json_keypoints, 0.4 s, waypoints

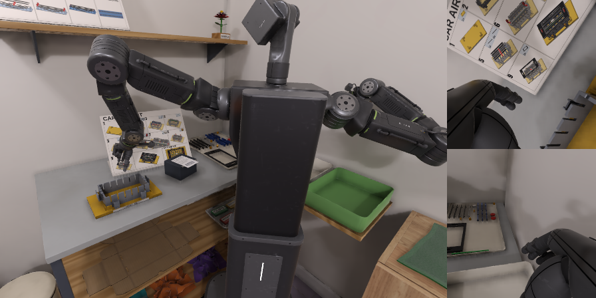R 323 -268 326, -11 51 -85, 98 18 -2, 81, tips 13 -10 103, 18 89 104, 3 90 105, -11 90 102, -24 88 86. L 119 576 131, -21 26 -94, -81 -59 1, 81, tips 13 11 103, 20 -89 104, 5 -90 105, -9 -34 56, -18 -33 51. Base. Camera -677 96 578, 91 7 -40, 9 -99 4
{"right": {"points": [335.7, -329.1, 427.9, 273.2, -276.8, 326.5, 372.2, -258.7, 324.8], "thumb": [12.6, -10.3, 103.3], "index": [17.7, 89.0, 104.3], "middle": [3.3, 89.5, 105.3], "ring": [-10.5, 89.9, 102.2], "little": [-23.6, 87.9, 85.7]}, "left": {"points": [143.5, 544.8, 244.4, 78.2, 546.7, 131.8, 159.4, 606.1, 130.7], "thumb": [12.9, 11.0, 102.9], "index": [19.7, -89.5, 104.1], "middle": [5.0, -89.7, 104.9], "ring": [-8.6, -33.6, 55.6], "little": [-17.9, -32.5, 50.5]}, "base": [0.0, 0.0, 0.000]}

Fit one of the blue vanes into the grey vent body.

{"right": {"points": [336.0, -328.9, 427.9, 273.6, -276.6, 326.5, 372.5, -258.5, 324.8], "thumb": [12.5, -10.3, 103.3], "index": [17.8, 89.0, 104.3], "ring": [-10.6, 89.9, 102.2], "little": [-23.7, 87.8, 85.8]}, "left": {"points": [281.0, 498.7, 252.0, 206.8, 550.3, 158.4, 304.8, 567.9, 144.5], "index": [19.7, -89.5, 104.7], "middle": [4.9, -89.6, 105.0], "ring": [-8.7, -33.7, 55.8], "little": [-17.3, -32.5, 50.7]}}
